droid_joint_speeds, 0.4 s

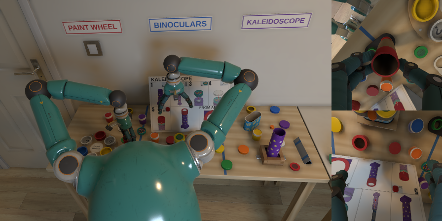R joints 141 82 -74 123 122 -99 -15, 389 -188 229, 0 -1 -100, 0 100 -1, 126, tips 0 -75 146, 12 74 147, -12 74 147. L joints 150 57 -92 131 -64 73 128, 332 52 136, -1 0 -100, 88 48 -1, 33, tips 0 25 145, 12 -27 146, -12 -24 146. Torso joints 318. Base. Camera -467 -78 984, 74 -6 -67, -14 -99 -7

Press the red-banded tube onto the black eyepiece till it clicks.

[0.00, 0.00, 0.00, 0.00, 0.00, 0.00, 0.00, 0.00, 0.000, 0.000, 0.000, 0.000, 0.000, 0.000, 0.000, 0.000, 0.000, -0.09, -0.03, -0.06, 0.04, -0.11, -0.06, 0.05, 0.85, 0.000, 0.000, 0.000, 0.000, 0.000, 0.000, 0.000, 0.000, 0.000, 0.000, 0.000, 0.000, 0.000]
